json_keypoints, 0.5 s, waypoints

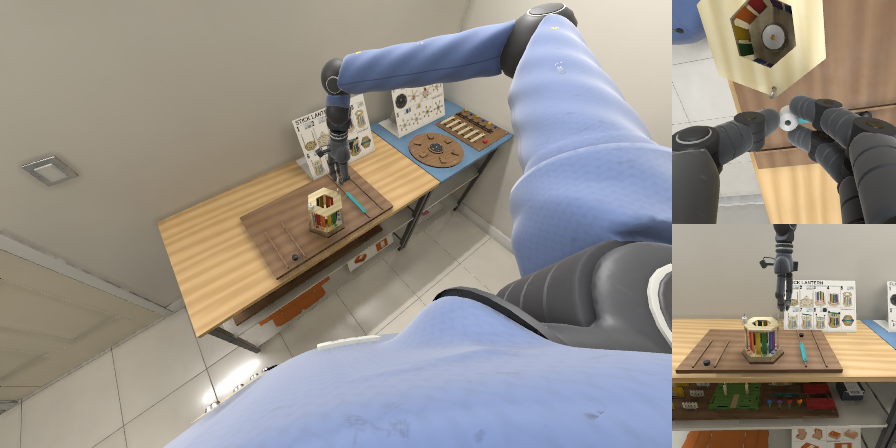R 750 -271 231, -6 0 -100, 100 5 -6, 7, tips 0 -15 176, 15 14 178, -15 14 178. Base. Head -20 55. Camera 125 -32 888, 53 -19 -82, -34 -94 0
{"arm": {"points": [756.9, -270.4, 350.8, 736.6, -271.6, 231.7, 763.6, -270.4, 230.2], "thumb": [0.0, -15.2, 176.1], "index": [15.2, 14.2, 178.0], "middle": [-15.2, 14.5, 177.9]}, "base": [0.0, 0.0, 0.000], "head": [-0.346, 0.962]}

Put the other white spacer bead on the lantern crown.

{"arm": {"points": [735.7, -257.4, 350.1, 716.7, -259.1, 231.2, 736.5, -257.1, 229.7], "thumb": [0.0, -10.3, 174.2], "index": [15.2, 10.5, 176.1], "middle": [-15.2, 10.7, 176.7]}, "base": [0.0, -0.1, 0.000], "head": [-0.344, 0.961]}
